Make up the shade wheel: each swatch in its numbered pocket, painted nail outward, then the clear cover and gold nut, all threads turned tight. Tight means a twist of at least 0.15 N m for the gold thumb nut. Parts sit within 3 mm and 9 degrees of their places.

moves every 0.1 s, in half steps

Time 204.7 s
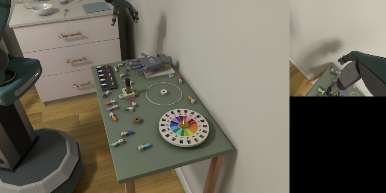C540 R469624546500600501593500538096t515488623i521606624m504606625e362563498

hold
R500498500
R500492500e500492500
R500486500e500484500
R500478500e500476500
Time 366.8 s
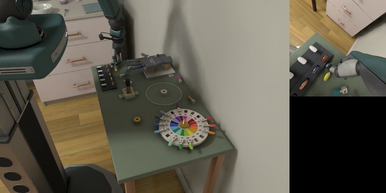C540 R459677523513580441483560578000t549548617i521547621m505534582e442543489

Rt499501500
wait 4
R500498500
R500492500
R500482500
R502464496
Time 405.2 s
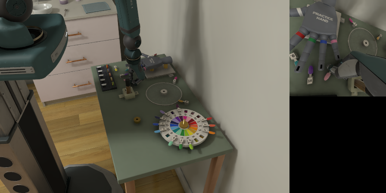C540 R475677488442580516577560479000t546548618i521548622m505534582e468531468

R500480500
R501462498500502500500
R508444492500508500500
R527434475500524500500
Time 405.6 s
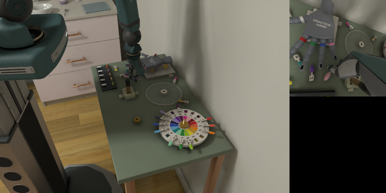C540 R475671488442580517577560478000t546548618i521548622m505534582e467524466

R546436455500544500500
R570452430499568502500
R588468414499586502500
R597482405500594500500
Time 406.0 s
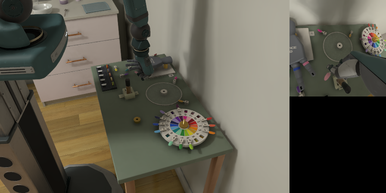C540 R487659477453580537563560450000t546548618i521548622m505534582e472515453

R597492403500594500500
R598498406500592500500
R598500408500592500500
R598502408500590500500
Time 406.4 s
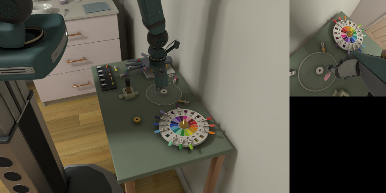C540 R512657455492580560510560421000t546548618i521548622m505534582e480515436

R597506409500586500500
R593510419500580500500
R582516427500570500500
R566526444500554500500
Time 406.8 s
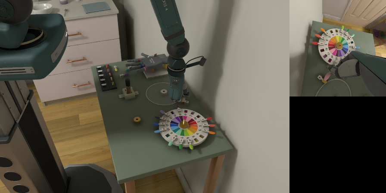C540 R530658439523580555469560426000t546548618i521548622m505534582e486521425

R546534459500538500500
R525536478501522498500
R510532491
R503520499
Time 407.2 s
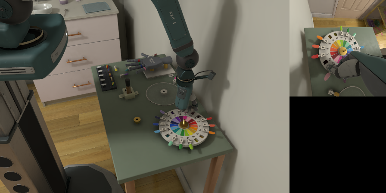C540 R539665431536580548452560436000t546548618i521548622m505534582e489529422

R500510500500500500500
hold
hold
hold
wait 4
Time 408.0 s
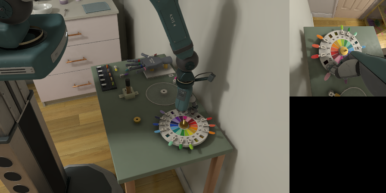C540 R539667431536580548452560436000t546548618i521548622m505534582e490531422

R500504500
R502508501
R502508501
R502508501
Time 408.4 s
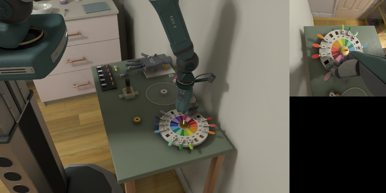C540 R540669431536580548452560436000t546548618i521548622m505534582e490532422

R497506501
R495504502
R497502501
R503502499
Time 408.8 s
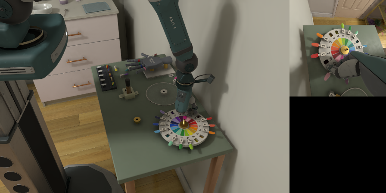C540 R539670432536580548452560436000t546548618i521548622m505534582e490532422

R503504499
R500504500
hold
hold
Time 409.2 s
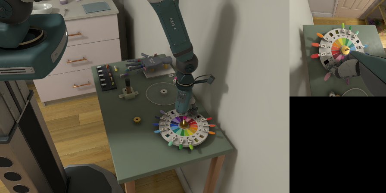C540 R540670432536580548452560436000t546548618i521548621m505534582e490533422

hold
Rt502496501
hold
Rt502496501
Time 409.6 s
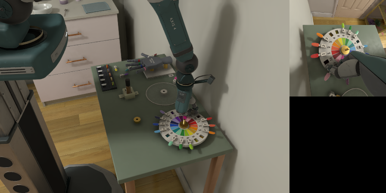C540 R540670432536580548452560436000t548545619i521547621m505534582e490533422

Rt502496501
Rt502496501
Rt502496501
Rt501497501
hold
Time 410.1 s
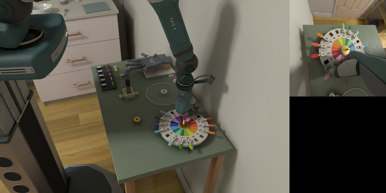C540 R540670432536580548452560436000t550540620i521547621m505534582e490533422

hold
R500490500t505500498
R498480499
R497472501500494500500
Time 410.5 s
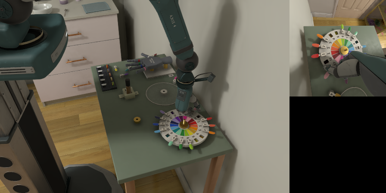C540 R539668432536580548452560436000t554540619i521547621m505534582e490531422

R495468502500484500500
R494472504500466500500
R489484506500448500500
R487492510500430500500
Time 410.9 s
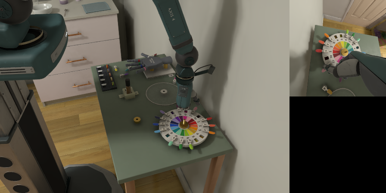C540 R537663433520580557473560425000t555540618i521547621m505534582e488526421

R484496512500418500500
R483496514500410500500
R482498516500406500500
R481498518500402500500
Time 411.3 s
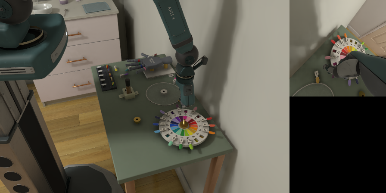C540 R532662436481580557525560424000t555540618i521547621m505534582e488526422

R480500520500400500500
R480500522500400500500
R479500523500400500500
R481498522500406500500
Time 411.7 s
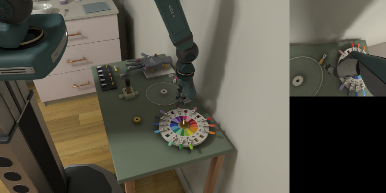C540 R526662440448580530569560460000t555540618i521547621m505534582e488526425

R482500521500416500500
R484500517500432500500
R486500511500446500500
R490500509500462500500
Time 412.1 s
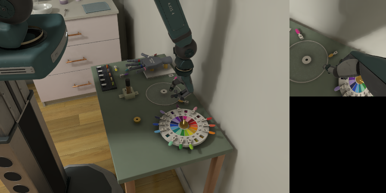C540 R523662442440580503580560496000t555540618i521547621m505534582e487527428

R493500506500476500500
R497500503500488500500
R499500502500494500500
R500500500
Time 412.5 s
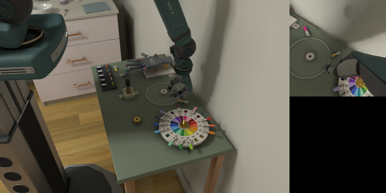C540 R522662443440580497580560504000t555540618i521547621m505534582e487527429

hold
hold
Rt500506498i500512503
Ri499512503
Ri499519505
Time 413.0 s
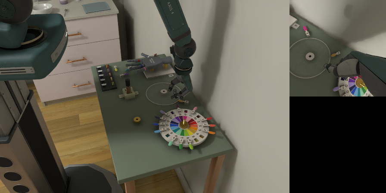C540 R522662443440580497580560503000t555544617i520558624m505534582e487527429

Ri500520504
Ri501520503
Ri501520501
Ri501520499
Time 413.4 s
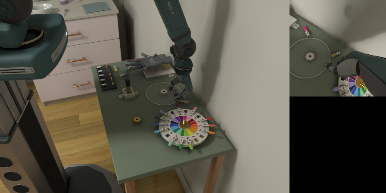C540 R522662443440580498580560503000t555545616i521583628m505534582e487527429

Ri501520498
Ri501520496
Ri501519495
Ri501515495
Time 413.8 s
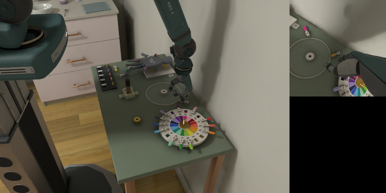C540 R522662443440580498580560503010t555545616i522608623m505534582e487527429

Ri501513494
Ri501510495
Ri501508496
Ri501508496
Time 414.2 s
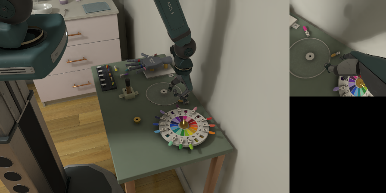C540 R522662443440580498580560503016t555545616i523620618m505534582e487527429

Ri501508495
Rt500501499i501508494
Rt500502499i501509493
Ri501507495
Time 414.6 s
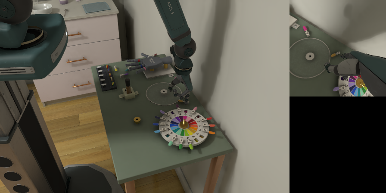C540 R522662443440580498580560503019t555547616i524627613m505534582e487527429

Rt499502499i501507494
R500502500t500501499i500505496
R498506499i500502499
R498514499
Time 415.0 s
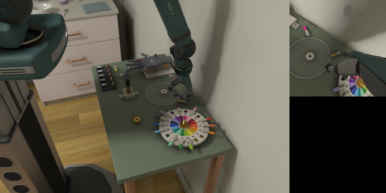C540 R522663443440580497580560503021t555548615i525633608m505534582e487527429

R500520500
R500520500
R502516501
R500508504
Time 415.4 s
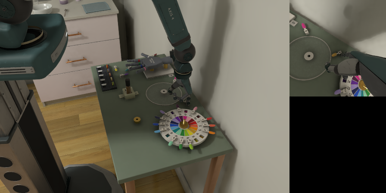C540 R522667443440580497580560503021t555548615i525633608m505534582e488531430

R501502512
R501500518
R499500522
R497500523
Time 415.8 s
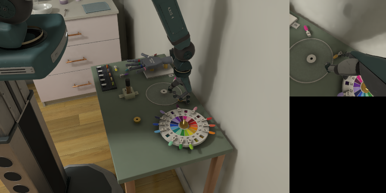C540 R522667447440580497580560503021t555548615i525633608m505534582e488531432

R494500519
R494500515
R495498511
R497498507
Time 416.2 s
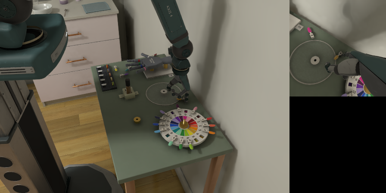C540 R521667450440580497580560503021t555548615i525633608m505534582e487531434

hold
R500500500
hold
R501498498
R502488496
R502476495
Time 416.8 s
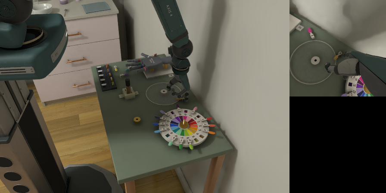C540 R521666450440580498580560503021t555548615i525633608m505534582e487530434

R502472496
R500478500
hold
R500500500
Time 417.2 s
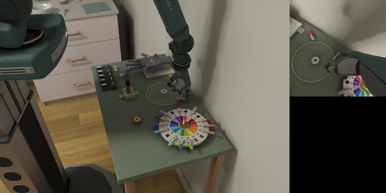C540 R521661449440580498580560503021t555548615i525633608m505534582e486526433

hold
hold
hold
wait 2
Ri498490508
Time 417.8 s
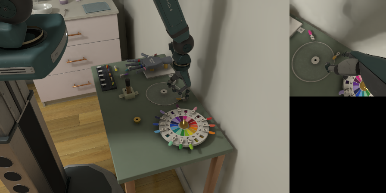C540 R521662449440580498580560503020t555548615i525633608m505534582e486527433

Ri497489508
Ri498483511
Ri500482509
Ri503481508
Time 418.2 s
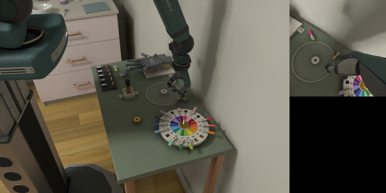C540 R521662449440580498580560503011t555548615i522615620m505534582e486527433

Ri503480507
Ri501480505
Ri499480503
Ri498480502
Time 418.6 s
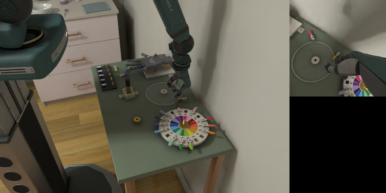C540 R521662449440580498580560503000t555548615i524586628m505534582e486527433

Ri498480500
Ri498480498
Ri498480497
Rt499500500i498481495
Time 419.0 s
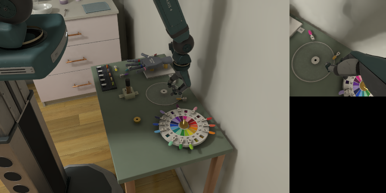C540 R521662449440580498580560503000t555548615i522564627m505534582e486527433

R500492500t500499501i499483495
R504486500500504500500t500497502i499489496
R523484502500512500500
R547486503500522500500i500499499
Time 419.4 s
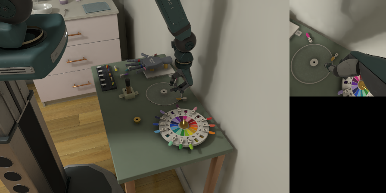C540 R525659450440580501580560499000t555545616i520547622m505534582e486526433

R568502504500532500500
R575520504500536500500
R554542502500526500500
R528556501500514500500
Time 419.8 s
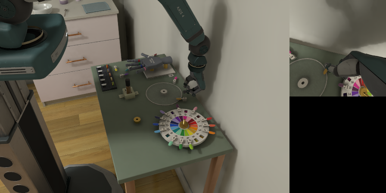C540 R537665451441579513577561482000t555545617i521547622m505534582e489536432

R508550501
R502534501
R500520500
R498510499
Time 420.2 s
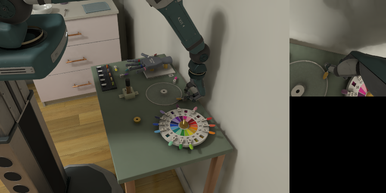C540 R538672451441580514577561481000t555545617i521548622m505534582e490544432

hold
hold
R500500500
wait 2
R497504501500498500500t500499500
R496508500
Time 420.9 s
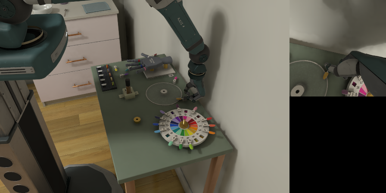C540 R538672451441580514578560481000t555545617i521548622m505534582e490545432

R496516500500498500500
R497522501
R500522504
R503514508
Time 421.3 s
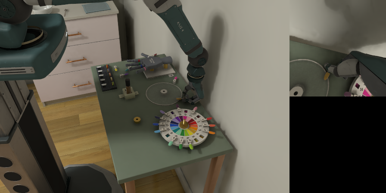C540 R537676451441580513578560482000t555544617i521548622m505534582e491548432

hold
hold
R500500500
hold
hold
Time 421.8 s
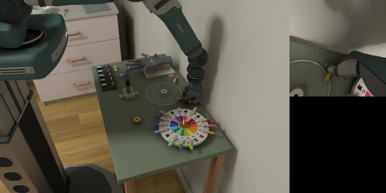C540 R537677452441580513578560482000t555544617i521548622m505534582e490549433

hold
Rt497502501
hold
hold
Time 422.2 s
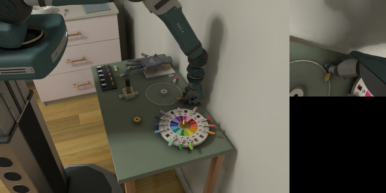C540 R537677452441580513578560482000t552546618i521548622m505534582e490549433

Rt497500501
Rt497499501
hold
Rt497500501
Rt497502500
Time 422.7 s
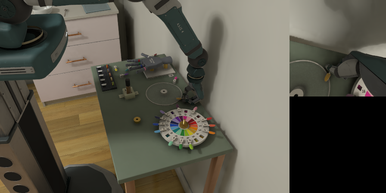C540 R537677452441580513578560482000t548545619i521548622m505534582e490549433

Rt497502500
Rt497502500
Rt497502500
hold
